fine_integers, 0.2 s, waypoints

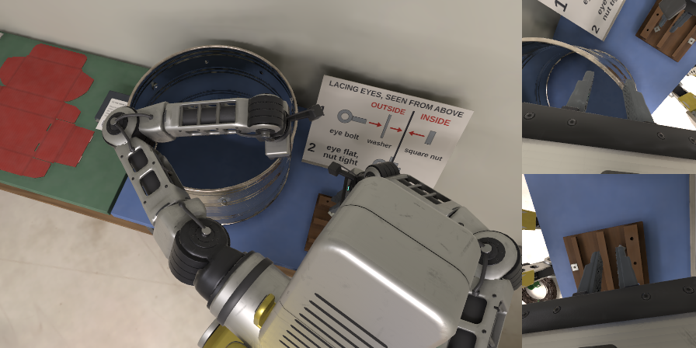R 402 115 116, -19 27 -95, 91 42 -6, 20. L 376 279 310, 34 -3 -94, -73 -64 -24, 43. Base. Camera -7 46 1117, 32 25 -91, 64 -77 1
40246,11489,11568,-15337,-23767,-1791,2037,37566,27856,31019,-26960,12706,-4931,4250,0,0,0

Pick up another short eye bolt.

46420,5562,11068,-17198,-25983,-257,2037,39630,19841,31019,-24376,15716,-5430,4250,-12,-2,0
